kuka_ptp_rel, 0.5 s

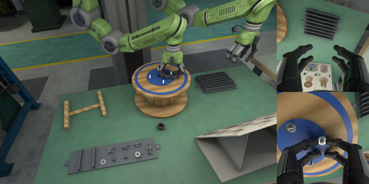R joints -45 -25 59 81 117 152 108, 326 45 165, 0 0 -100, 60 80 0, 16, tips 18 -17 131, 18 14 131, -18 11 130, -18 -12 130. L joints 26 -22 76 60 116 152 -4, 428 365 210, -1 -1 -100, 9 100 -1, 55, tips 18 36 147, 18 -36 147, -18 -36 147, -18 36 147. Torso joints 811. Base. Camera 841 -327 660, -68 25 -68, 42 90 -9

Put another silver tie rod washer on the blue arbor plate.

R: PTP_REL {A1 -0.10, A2 -0.30, A3 0.20, A4 -0.36, A5 0.97, A6 -1.15, A7 1.07}
R: GRIP(13.5)
R: SET_thumb({thumb_x 0.0, thumb_y -1.0, thumb_z 0.7})
L: PTP_REL {A1 -0.01, A2 0.01, A3 0.09, A4 -0.08, A5 -0.05, A6 0.05, A7 -0.04}
L: GRIP(55.7)
